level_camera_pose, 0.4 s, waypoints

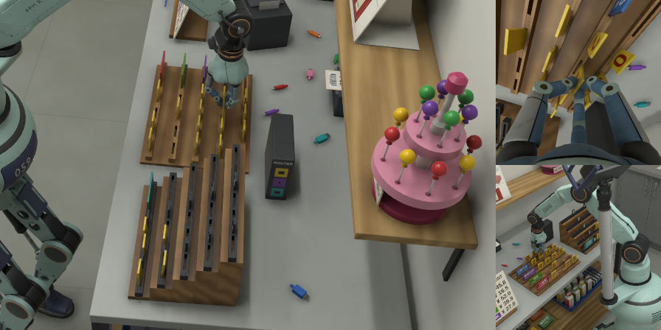R 77 1223 1337, 0 100 1, 100 0 -3, 0, tips 0 -9 146, 5 4 145, -5 4 145. Base. Camera 2132, 8 73 68, 99 -11 0
R519806584500600501600500497000t500500500i500500500m500500500 B500500500

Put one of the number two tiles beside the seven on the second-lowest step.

R516788571500600501600500497034t500527482i470481472m530481471
